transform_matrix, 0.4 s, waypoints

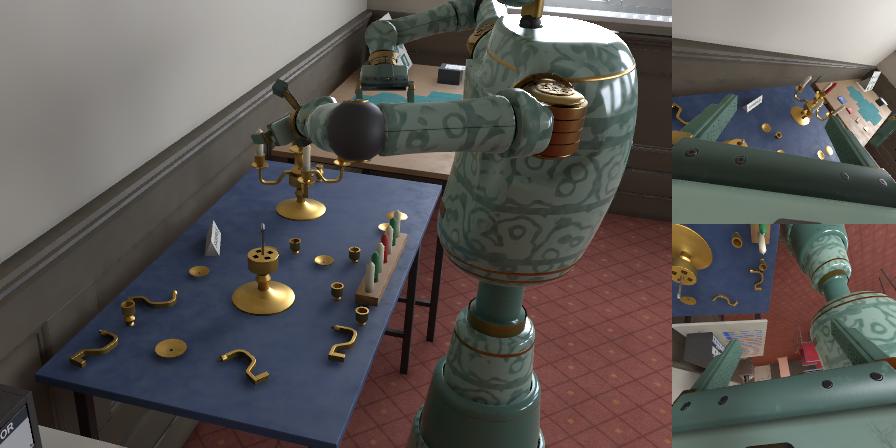R 253 -331 439, -7 65 -75, -99 -10 1, 110. L 487 -118 475, 45 -82 -35, -78 -56 29, 110. Base. Camera 351 1350 985, 1 -89 -45, -100 -2 3
right matrix: 0.071 -0.995 -0.073 0.253 -0.752 -0.102 0.652 -0.331 -0.656 0.009 -0.755 0.439; gripper: 0.110
left matrix: 0.434 -0.779 0.453 0.487 -0.145 -0.556 -0.818 -0.118 0.889 0.290 -0.354 0.475; gripper: 0.110
base: 0.000 0.000 0.000

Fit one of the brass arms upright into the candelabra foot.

right matrix: 0.071 -0.995 -0.073 0.253 -0.752 -0.102 0.651 -0.331 -0.655 0.008 -0.755 0.439
left matrix: -0.038 -0.996 0.083 0.424 -0.386 -0.062 -0.920 -0.097 0.922 -0.067 -0.382 0.459
